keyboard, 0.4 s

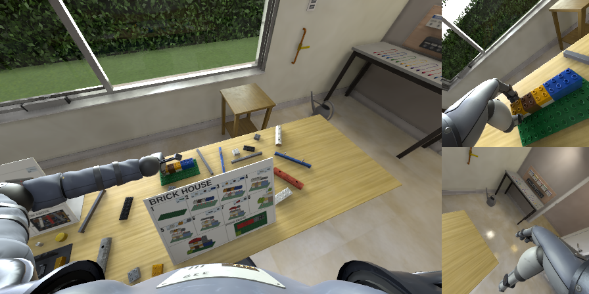R 698 211 351, 0 100 0, 72 0 69, 96, tips 15 -12 123, 21 106 124, 4 106 125, -13 107 122, -28 104 102. L -276 654 388, -1 100 1, 38 2 -92, 25, tips 13 -26 124, 22 -66 125, 8 -66 125, -10 -43 55, -22 -42 51. Base. Head 0 52. Camera 698, 0 78 62, 100 0 0

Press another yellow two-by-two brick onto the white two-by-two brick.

L> r13 w2 z3 thumb -8 43 19 index 2 -23 8 middle 2 -23 9
